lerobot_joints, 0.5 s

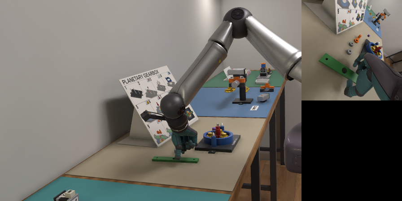R joints 15 55 49 103 101 -79 -32, 509 53 13, 0 0 -100, 23 -97 0, 26, tips 16 18 106, 16 75 108, 6 43 74, -10 40 66, -22 39 59. Torso joints 683. Camera -91 1127 467, 54 -82 -20, -84 -53 -8
{"j1.pos": 14.9, "j2.pos": 54.6, "j3.pos": 49.1, "j4.pos": 102.8, "j5.pos": 101.3, "j6.pos": -79.4, "j7.pos": -31.7, "grip.pos": 27, "thumb_x.pos": 16.4, "thumb_y.pos": 18.0, "thumb_z.pos": 106.2, "index_x.pos": 16.4, "index_y.pos": 75.1, "index_z.pos": 107.6, "middle_x.pos": 6.2, "middle_y.pos": 43.4, "middle_z.pos": 74.2, "ring_x.pos": -9.6, "ring_y.pos": 40.1, "ring_z.pos": 66.1, "little_x.pos": -21.6, "little_y.pos": 39.1, "little_z.pos": 59.4, "t1.pos": 683.4}

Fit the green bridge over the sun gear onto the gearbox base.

{"j1.pos": 14.0, "j2.pos": 56.7, "j3.pos": 47.7, "j4.pos": 102.6, "j5.pos": 99.7, "j6.pos": -78.4, "j7.pos": -30.1, "grip.pos": 27, "thumb_x.pos": 16.3, "thumb_y.pos": 17.9, "thumb_z.pos": 106.2, "index_x.pos": 16.1, "index_y.pos": 75.3, "index_z.pos": 107.1, "middle_x.pos": 6.2, "middle_y.pos": 43.4, "middle_z.pos": 74.8, "ring_x.pos": -9.6, "ring_y.pos": 40.1, "ring_z.pos": 66.2, "little_x.pos": -21.4, "little_y.pos": 39.2, "little_z.pos": 59.1, "t1.pos": 683.4}
